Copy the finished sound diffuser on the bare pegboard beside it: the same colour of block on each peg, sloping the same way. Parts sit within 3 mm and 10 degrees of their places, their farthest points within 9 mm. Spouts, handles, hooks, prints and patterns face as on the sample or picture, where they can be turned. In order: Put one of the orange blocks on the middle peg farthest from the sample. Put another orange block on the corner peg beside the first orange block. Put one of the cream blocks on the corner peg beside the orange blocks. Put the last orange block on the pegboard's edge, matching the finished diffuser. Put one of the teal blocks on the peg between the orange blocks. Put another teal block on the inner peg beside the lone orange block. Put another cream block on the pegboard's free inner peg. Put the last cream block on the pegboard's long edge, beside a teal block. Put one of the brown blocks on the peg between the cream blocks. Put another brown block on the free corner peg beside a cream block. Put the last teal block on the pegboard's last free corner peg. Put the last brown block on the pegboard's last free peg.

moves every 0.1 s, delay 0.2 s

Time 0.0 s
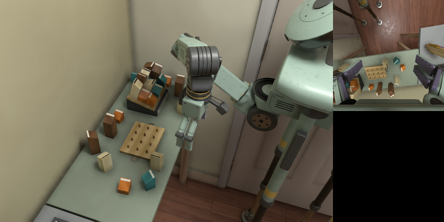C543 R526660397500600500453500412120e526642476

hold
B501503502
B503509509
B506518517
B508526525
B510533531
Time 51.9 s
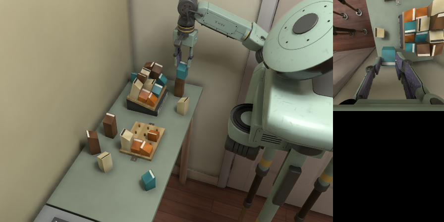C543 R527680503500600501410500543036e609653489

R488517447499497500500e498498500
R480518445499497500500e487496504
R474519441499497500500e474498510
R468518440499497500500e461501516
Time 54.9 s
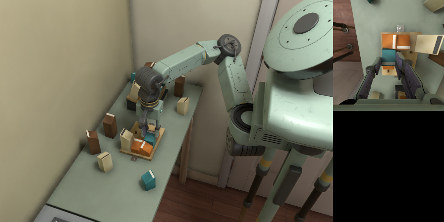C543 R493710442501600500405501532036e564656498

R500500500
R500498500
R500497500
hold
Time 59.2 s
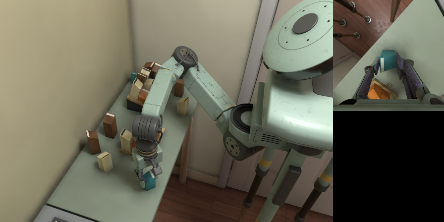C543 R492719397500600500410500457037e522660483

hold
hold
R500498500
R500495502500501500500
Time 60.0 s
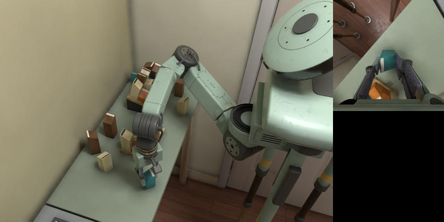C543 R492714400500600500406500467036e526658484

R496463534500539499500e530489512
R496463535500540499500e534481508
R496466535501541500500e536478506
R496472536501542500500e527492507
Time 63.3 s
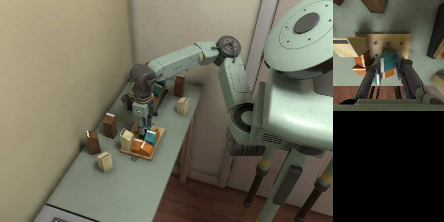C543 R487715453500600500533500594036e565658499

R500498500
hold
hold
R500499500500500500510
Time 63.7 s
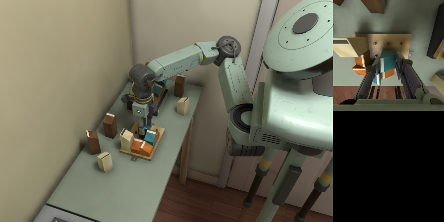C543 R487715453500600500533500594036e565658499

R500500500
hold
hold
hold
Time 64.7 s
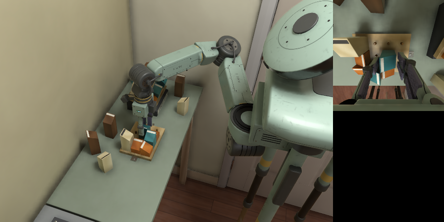C543 R487714453500600500533500594046e565657498

R478461475500510500500e465490489
R469468466500513500500e451494486
R462480459500516500500e445491479
R459493455500517500500e442499477
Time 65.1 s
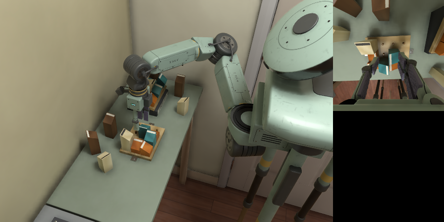C543 R480700446500600500542500591056e552652494

R460500456500517500500e444502474
R460503456500516500500
R466506463500514501500e461499473
R473508471500511501500e467511481
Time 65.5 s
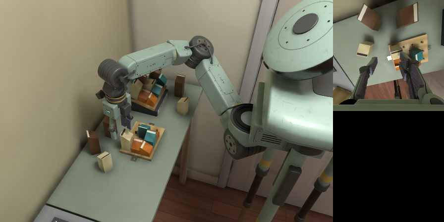C543 R461697425501600500565499576056e528651482

R483508482499507501500e477513489
R491506491499504501500e489507495
R497502497e497502499
hold
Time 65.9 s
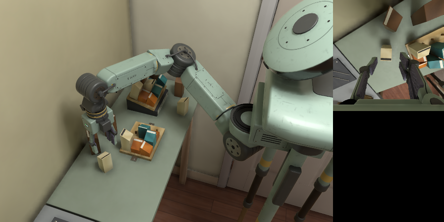C543 R453699417500600500573500568056e518654477

hold
hold
R500504500
R500509500
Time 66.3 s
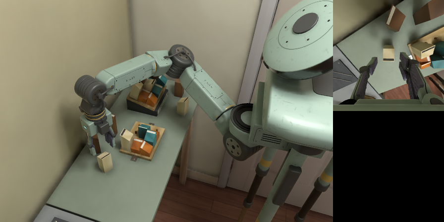C543 R452700416500600500574500568056e518655477

R500517500
R500522501501500500460
R500519500501500500460
R500513500500500500460
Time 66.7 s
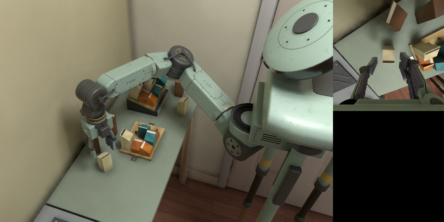C543 R452707416500600501574500568052e518657478

R500506500500500500460
R500501500500500500460
R500500500
hold
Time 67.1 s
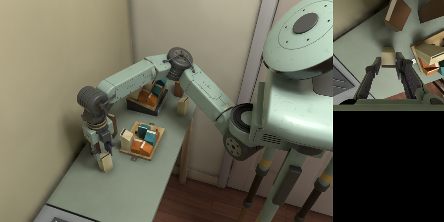C543 R452709416500600500574500568036e517658478

hold
hold
R500495500
R501488500
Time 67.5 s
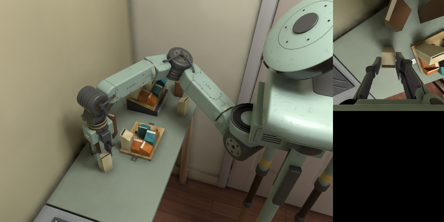C543 R452709416500600500574500568036e517658478

R502474501
R505462505500498500500
R513454512500494500500
R522452520500490500500
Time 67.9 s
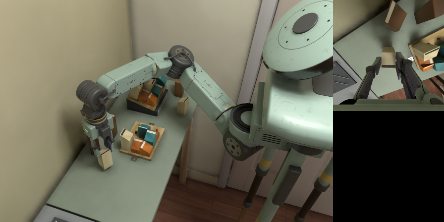C543 R453700417500600500573500568036e519654477

R532458529500485500500e529493517
R539467535500482499500
R542480540500480499500
R542492539500480499500
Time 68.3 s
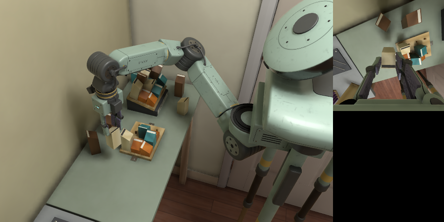C543 R466682428499600500558501582036e531650484

R536501533501483499500e540506521
R528505526501487499500e535501514
R517507516500492499500e522503509
R508508507500496499500
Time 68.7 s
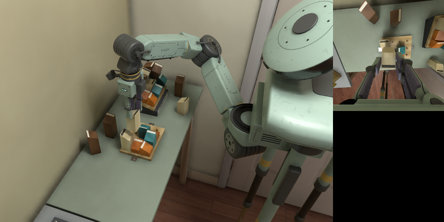C543 R481680442499600500536500593036e548653493

hold
hold
hold
R500506501499499500500
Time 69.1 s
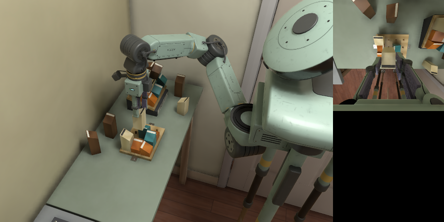C543 R483682444500600500533500595036e550654494

R501514501
R501523500e505508505
R500529499e510500503
R500531500e510501503
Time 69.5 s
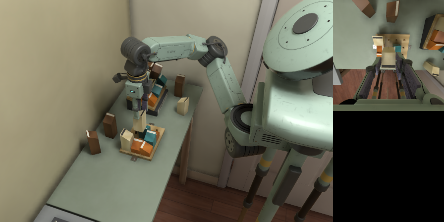C543 R484688444500600499532501595036e551657496

R501529500e506507504
R501524500
R500519500
R500515500
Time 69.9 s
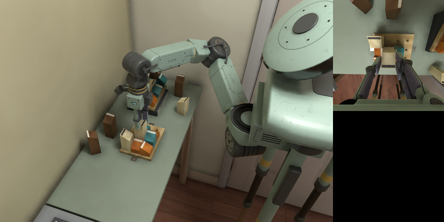C543 R484701444500600500532500595036e554659497

R500514500
R500514500
R500516500
R500515500
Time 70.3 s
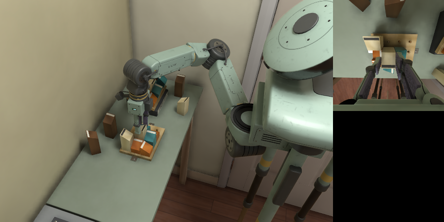C543 R484705444500600500532501595036e554661498

R500513501
R500509501
R500504501
R500500500
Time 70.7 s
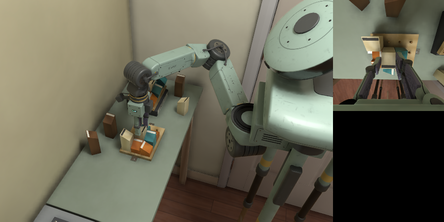C543 R484706444500600499532501595036e554662498

R500498500
R500497500
hold
hold
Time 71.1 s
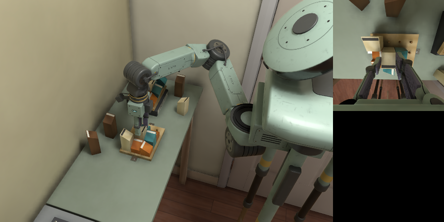C543 R484706444500600499532501595036e554662498

hold
R500499501500500500510
R500500500
hold
R500501500
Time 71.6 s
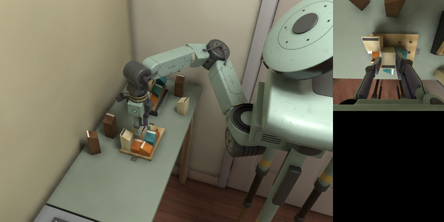C543 R484706444500600499532501595045e554662498

hold
hold
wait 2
R500495500
R502488501
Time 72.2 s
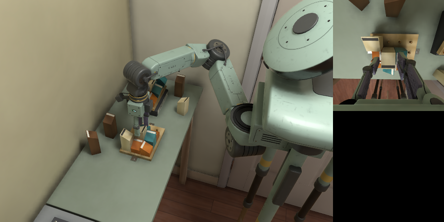C543 R484706444500600499532501595046e554662498

R506477507501501500500
R513469514501502500500
R523473524500503500500
R531483534500505500510
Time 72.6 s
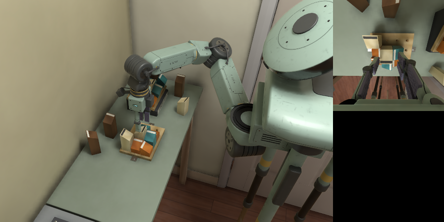C543 R486697447500600500533500594046e558658498

R537493542500506499500e557497502
R540498545500506499500e562499499
R542502545500507499500e566498494
R542505546500507500500e562502490
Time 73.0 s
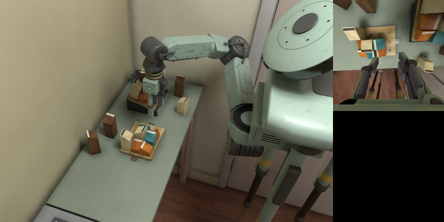C543 R501692463500600500540500591056e580658499

R542509546501507500500e559504487
R539512542501506500500e552504484
R534513537500505499500e542505485
R527512530500504499500
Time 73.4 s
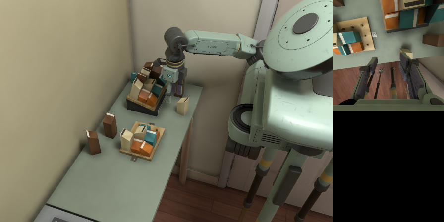C543 R521697484499600500550501587056e606659493

R516508519
R508504509501502499500
R503502503
R501501501500500500500
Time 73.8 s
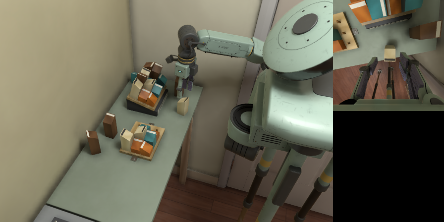C543 R527699491500600500553500585056e614662490

hold
hold
R499501500
R499505500
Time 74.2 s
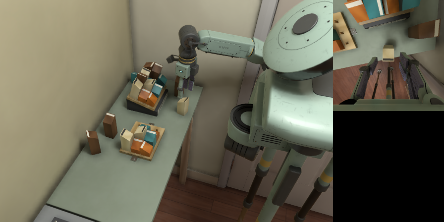C543 R527700491500600500553500585056e614663490

R499512499e503495497
R500518499e506490493
R500520500e505494495
R500520500501500500460e503504500
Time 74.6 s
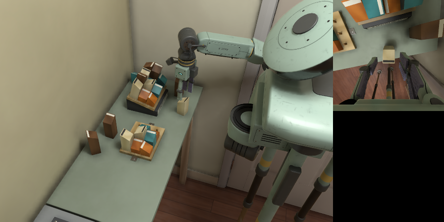C543 R527704491500600500553500585056e616661489

R500514500501500500460e501507502
R500507500500500500460e501504501
R500503500500500500460
R500501500500500500460
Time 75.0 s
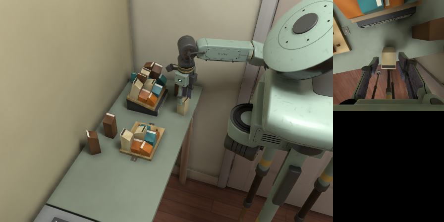C543 R527710491500600500553500585038e616663489

R500500500500500500490
R500500500500500500490
R500500500500500500490
hold
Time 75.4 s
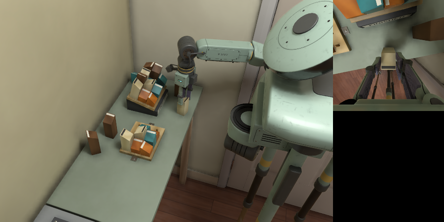C543 R527710491500600500553500585036e616662489

hold
R499499500
R498495499500499500500
R494488496500494500500
R488480492500487500500
R478472486500477500500
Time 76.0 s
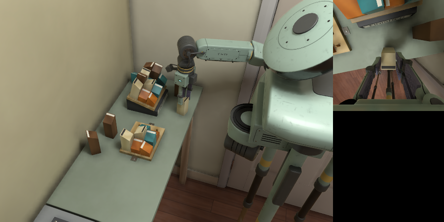C543 R526709490500600500552500586036e615661490

R469467480500468500500
R463469476500463500500
R461474475500460500500
R461484475500460500500
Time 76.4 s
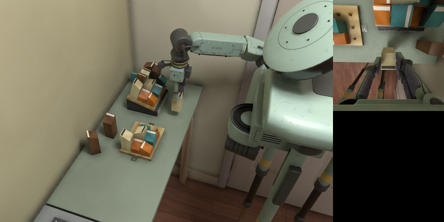C543 R514695482500600500510500600036e600658494

R460491475500460500500
R460497475500459500500
R461500475500459500500e454499502
R461500475500460501500e458492496
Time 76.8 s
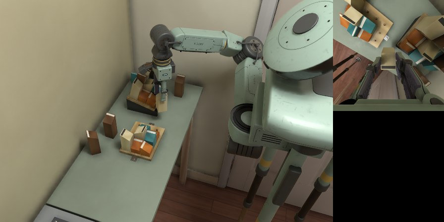C543 R499691473501600500459500591036e578658499

R461499475500460501500e456496495
R467500479500466501500e460504497
R473502483499472500500e466507497
R483506490500482500500
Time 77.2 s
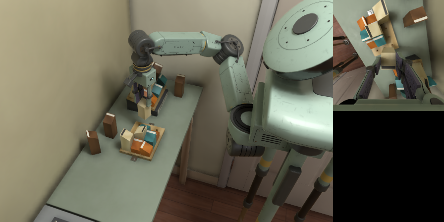C543 R481691462500600500413500549036e559657497

R491511495500490501500
R497514498
R500513499
R500508500
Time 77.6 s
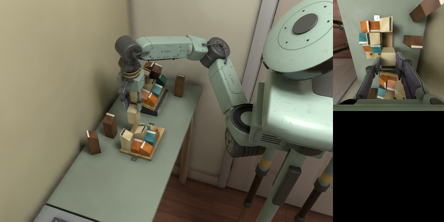C543 R476695459500600500405500532036e554660497

hold
hold
hold
R502504497
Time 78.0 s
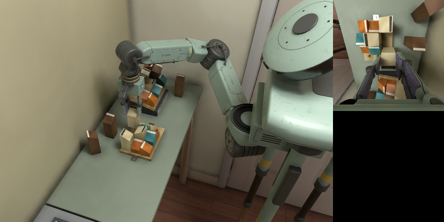C543 R476697459500600500405500533036e554661498

R504508494
R504511494
R503513495
R501516497
R500516499
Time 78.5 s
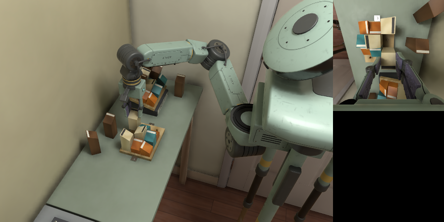C543 R478700457500600500405500533036e555663499

R500517499
R500517500
R500519500
R500518501
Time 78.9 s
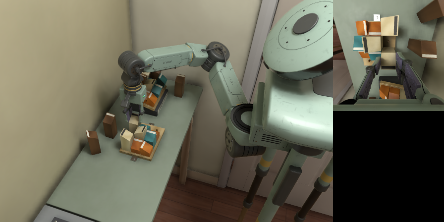C543 R478706456499600500405499533036e555665499

R500511500
R500505500
R500500500
R500497500
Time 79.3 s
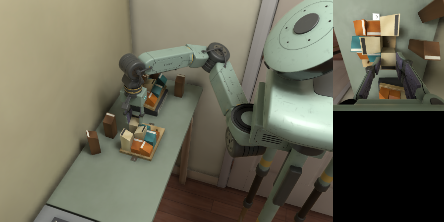C543 R478707456499600500405499533036e555666500

hold
hold
R500498500500500500510
R500500500
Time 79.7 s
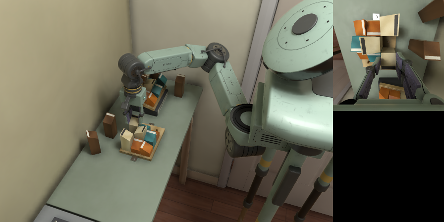C543 R478707456499600500405500533036e555666499

hold
hold
hold
hold
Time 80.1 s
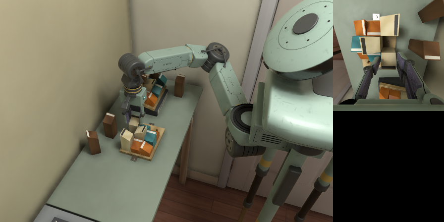C543 R478707456500600500405500533046e555666500

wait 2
R500498500
R500494500
R500487500
R498481499499502500500
R490477495498507500500
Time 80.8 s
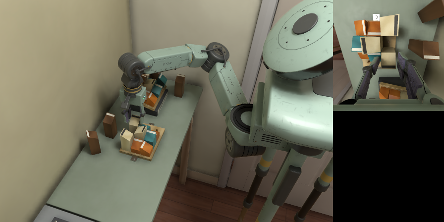C543 R478705456500600500405500533046e555664499

R481477490496514502500
R467484482493523504500
R456492476491531506500
R449497472490536508500
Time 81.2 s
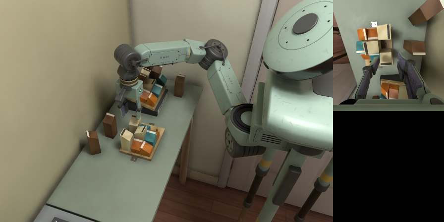C543 R472696453497600496411500546046e549659496

R447499471491538510500
R452500474493534510500
R460500479495528509500e478506492
R474500487497519507500e483511496
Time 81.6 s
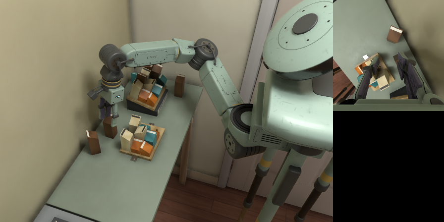C543 R451695442482598488446500584046e538656490

R485501493498510505500
R495500497499504503500
hold
R500500500
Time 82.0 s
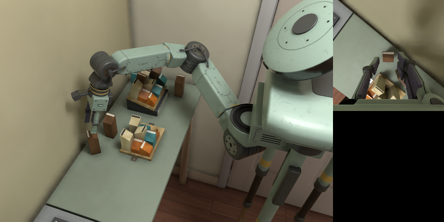C543 R441695437471595490467500594046e533659489

hold
hold
R500502500
R500505500
R500512500
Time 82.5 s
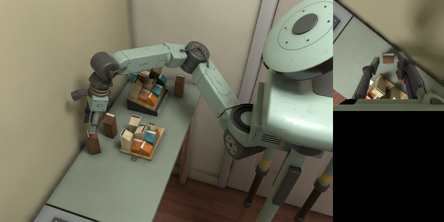C543 R441695437470595490468500595046e533659489

R500519500
R500522500
R500521500
R500514500
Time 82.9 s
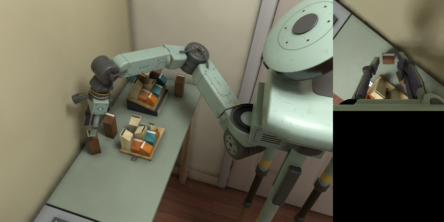C543 R441701437471595490468500595046e534662490

R500508500
hold
hold
R500500500500500500460
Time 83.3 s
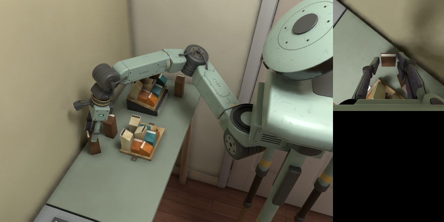C543 R441706437471595490468500595046e534664491

R500500500500500500460
R500501500500500500460
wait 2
R500500500500500500460
R500500500500500500490
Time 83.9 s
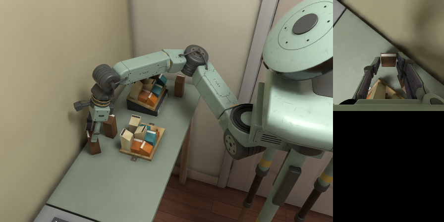C543 R441706437470595490468500595037e534664491

R500500500500500500490
R500500500500500500490
hold
hold
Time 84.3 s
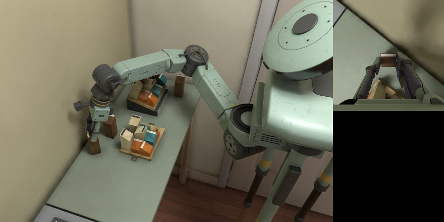C543 R441706437471595490468500595036e534664491

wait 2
R501495500
R502488501500498500500
R508474503500493500500
R517462506500487500500
R530454510500477500500
